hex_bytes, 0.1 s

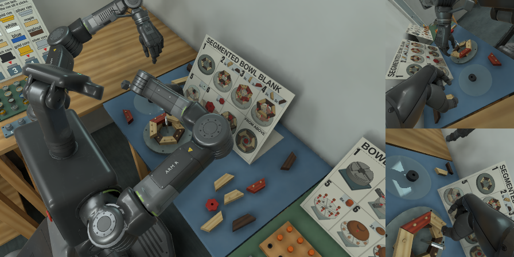R -80 833 744, 24 96 -14, 41 3 91, 21, tips 15 22 124, 15 73 126, 6 43 74, -10 40 66, -21 39 60. L -175 767 957, -1 100 0, -59 0 81, 22, tips 15 -21 124, 15 -72 125, 6 -44 74, -10 -40 66, -21 -39 60. Base. Camera 931, -1 79 61, 100 1 0

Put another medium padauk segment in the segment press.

7687DB7B47EC83B7ACC71800800800800800800800800800800800800800800800800807802800800800C6B800800800800800800800800800800800800800800800800800800
